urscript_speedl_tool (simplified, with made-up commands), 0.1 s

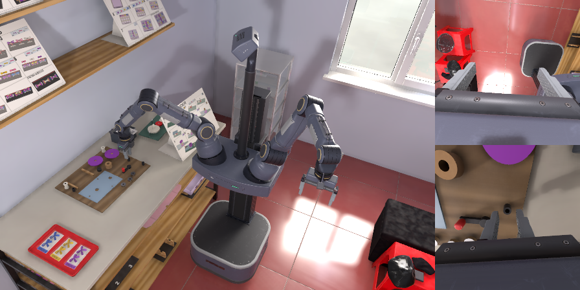R -472 1385 1544, 0 100 0, 29 0 96, 30. L 435 1034 938, 0 100 0, -89 0 45, 110. Base. Camera 1441, 3 64 77, 100 -4 0

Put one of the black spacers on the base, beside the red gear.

right: speedl(in_tool([-0.003, 0.002, 0.073, 0.00, 0.00, 0.00]), a=5)
right: rq_move(186)
left: speedl(in_tool([0.000, 0.000, 0.000, 0.00, 0.00, 0.00]), a=5)
left: rq_move(0)
set_base([0.000, 0.000, 0.00])
